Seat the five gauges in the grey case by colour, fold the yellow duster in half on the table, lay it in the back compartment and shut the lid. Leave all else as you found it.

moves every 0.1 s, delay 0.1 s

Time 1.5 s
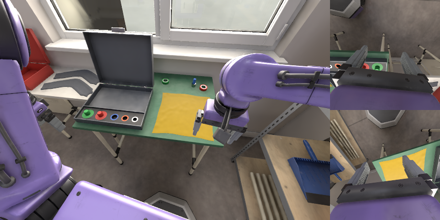C550 R535591295500600500404500529094e596518240 L381613319500600500404500529094e443512286 E517550

hold
R500499500 L500498500
R500495500e500495500 L500495500e500495500
R500489500e500489500 L500489500e500489500
R500482500e500482500 L500483500e500482501
R500477500e500477500 L500477500e500477500
R500472500e500474499 L500472500e501474499
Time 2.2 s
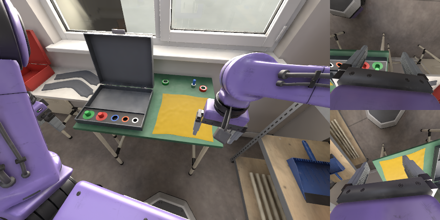C550 R535590295500600500404500529094e596518240 L381612319500600500404500529094e443512286 E517550

R500469500e499472498 L500468500e501472497
R500469500e499472498 L500469499e502472498
R500471500e500473499 L500471499e501473499
R500473500e500474500 L500473500e500474500
R500475500e501475500 L500475500e500474500
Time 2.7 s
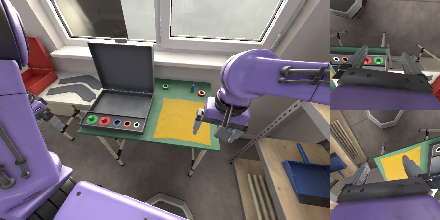C550 R535589295500600500404500529094e596517239 L381611319500600500404500529094e444511286 E517550

R500475500e500474500 L500475501e500474500
R500474499e500474500 L500474500e500474500
R500474499e500474500 L500474500e500474500
R500473500e500474500 L500474500e500474500
R501475500e500474500 L500475500e500474500
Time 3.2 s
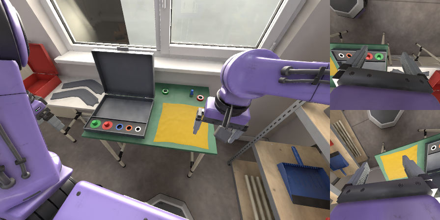C550 R535589295500600500404500529094e596517239 L381611319500600500404500529094e444511285 E517550

R501474500e500474500 L500474500e500474500
R500474500e500474500 L500474500e500474500
R500475500e500474500 L500475499e500474500
R500474500e500474500 L500474500e500474500
R500475500e500474500 L500475500e500474500
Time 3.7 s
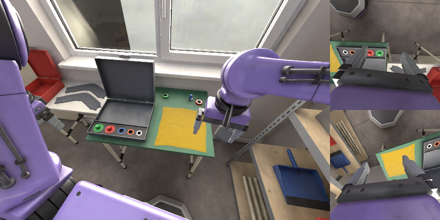C550 R535589295500600500404500529094e596517239 L381611319500600500404500529094e444511285 E517550

R500474500e500474500 L500474500e500474500
R500474500e500474500 L501474500e500474500
R500475500e500474500 L500475500e500474500
R500475500e501475500 L500475500e500474501
R500478500e501475501 L500477500e499475502
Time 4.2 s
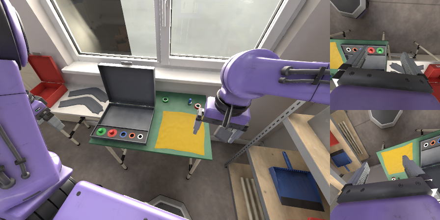C550 R535589295500600500404500529094e596517239 L381611319500600500404500529094e444511286 E517550

R500481500e501477502 L500481500e498477503
R500488500e501483502 L500488500e498483502
R500494500 L500494499e499491501
hold
hold
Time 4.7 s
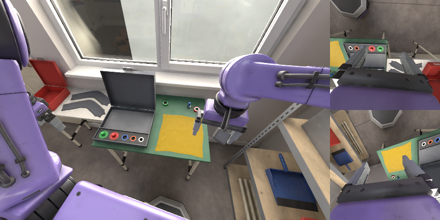C550 R535591295500600500404500529094e596518240 L381613319500600500404500529094e443512286 E517550

hold
B500500501
B502500506
B505500515
R500499500 L500500501 B510500527
L499501501 B514500538
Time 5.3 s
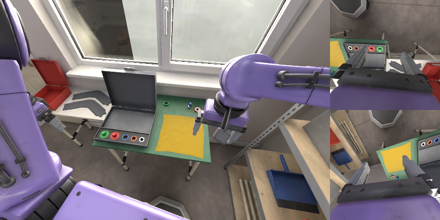C550 R535591295500600500404500529094e596518242 L381613319500600500404500529094e442512287 E517550

R499500502 B517501547
B520501556
B523501564
L499499499 B526502571
B527502578
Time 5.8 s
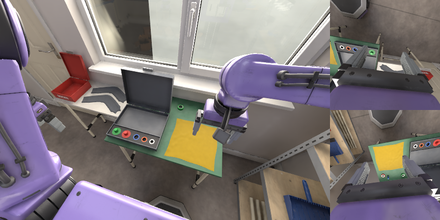C550 R535591295500600500404500529094e596518244 L380613319500600500404500529094e441512286 E517550

R499500501 L499500500 B529502581
B530502583
B531503586
B531503588
L499500499 B531503585
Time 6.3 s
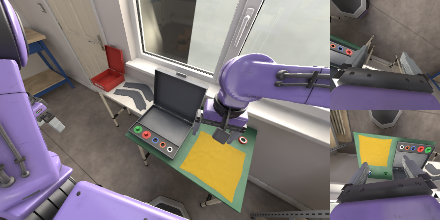C550 R535591295500600500404500529094e595518240 L380613319500600500404500529094e443512286 E517550

B530502581
B529502578
B527502574
B524502569
L500499500 B521502560
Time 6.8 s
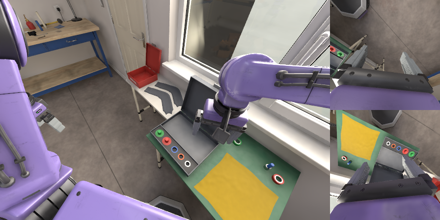C550 R535591295500600500404500529094e595518243 L380613318500600500404500529094e441512286 E517550

B519501551
B516501542
L501499500 B512501533
R502500499 L502500500 B508501523
L501500500 B504501511
